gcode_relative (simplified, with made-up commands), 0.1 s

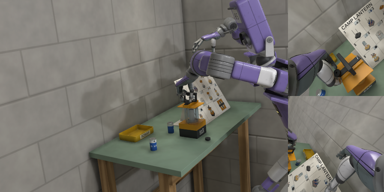R 321 -382 391, 34 0 -94, 94 0 34, 96, tips 15 -12 123, 21 106 124, 4 106 125, -13 107 122. L 467 -81 203, 0 1 -100, -73 68 0, 19, tips 15 -23 124, 15 -71 125, 6 -43 74, -10 -40 66. Base. Camera 592 1596 643, 5 -97 -23, -99 -3 -11

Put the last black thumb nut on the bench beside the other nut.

T2 G91 G1 X-0.3 Y0.0 Z0.2 A0.0 B-0.3 C-8.8 S19.0
